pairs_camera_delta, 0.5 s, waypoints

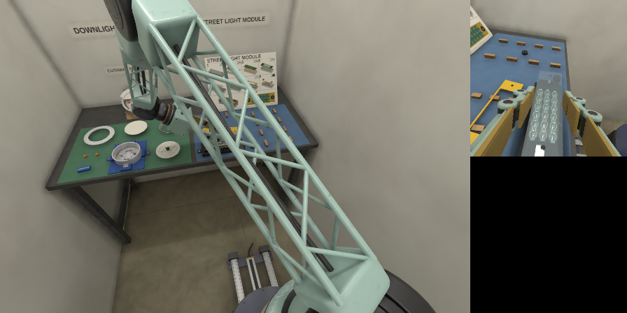R -72 -107 981, 80 26 54, 21 72 -66, 58. Camera 755, 0 -67 -74

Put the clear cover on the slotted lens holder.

position x=-1 y=+6 z=+6 rotation rx=+0.1 ry=-0.3 rz=+0.4 grip=-8
